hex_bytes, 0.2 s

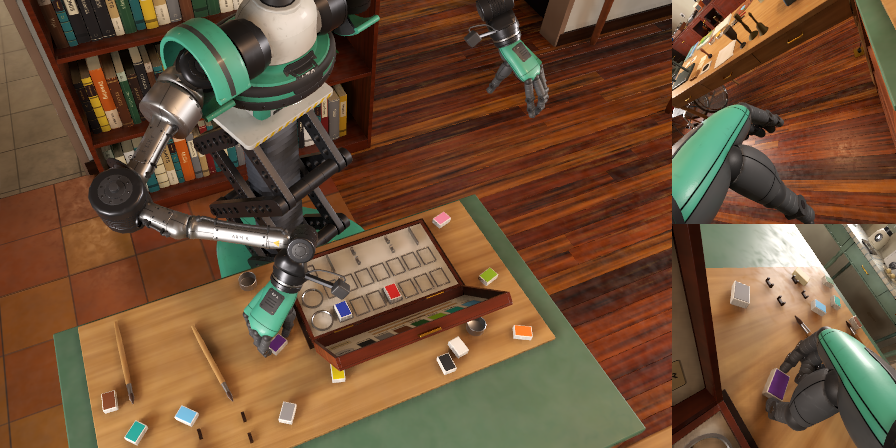R -112 1048 529, -1 100 0, -62 -1 -79, 20, tips 15 22 124, 15 71 125, 6 43 74, -10 40 66, -22 39 59. L 409 926 1083, 1 100 0, -73 1 69, 96, tips 15 12 123, 21 -106 124, 4 -106 125, -13 -107 122, -28 -104 102. Base. Camera 1075, 0 79 61, 100 0 0

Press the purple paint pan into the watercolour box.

7FF801788800800800D6F8028258008017E4801800800800800800800800800800800800800800800800000800800800800800800800800800800800800800800800800800800
